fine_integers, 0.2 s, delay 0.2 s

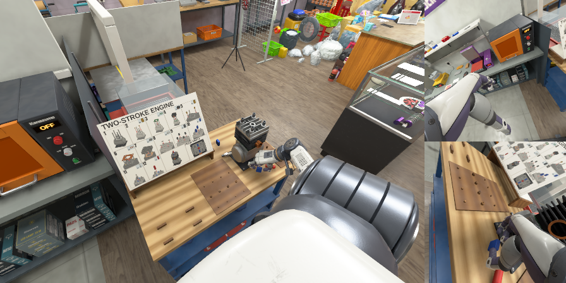R 337 -601 27, 10 -4 -99, 82 56 6, 21, tips 16 22 107, 17 72 108, 6 43 74, -10 41 65, -21 39 59. L 395 466 514, 0 -17 -98, -100 -1 0, 96, tips 15 12 123, 21 -106 124, 4 -106 125, -13 -107 122, -28 -104 102. Base. Head -44 47. Camera 107 -55 815, 49 -48 -73, -70 -72 0
33664,-60062,2733,14213,26821,187,2110,1623,2171,10677,1655,7231,10780,618,4331,7401,-1002,4075,6548,-2118,3882,5922,39485,46648,51449,21370,-21250,1876,9600,1502,1197,12309,2112,-10565,12424,400,-10618,12530,-1256,-10691,12154,-2816,-10436,10223,0,0,0,-7696,8189

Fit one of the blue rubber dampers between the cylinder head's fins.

34197,-60973,1641,14213,26828,171,2147,1634,2105,10746,1663,7202,10772,617,4398,7397,-1002,4059,6491,-2081,3888,5932,39530,46607,51427,21370,-21250,1872,9600,1501,1197,12309,2112,-10564,12424,400,-10618,12530,-1257,-10691,12154,-2816,-10436,10223,2,-7,0,-7690,8191
